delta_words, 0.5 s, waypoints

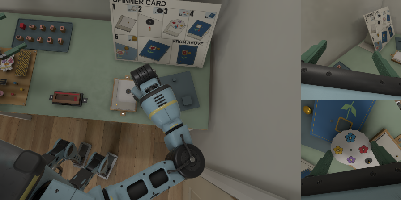R -22 889 229, 1 100 0, -63 1 -77, 90. L -489 672 395, 77 18 61, 55 28 -79, 110. Base. Camera 946, 0 98 21, 100 0 0

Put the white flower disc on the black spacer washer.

R left 68 down 4 away 10 cw 37 close 3 L right 0 B500500500
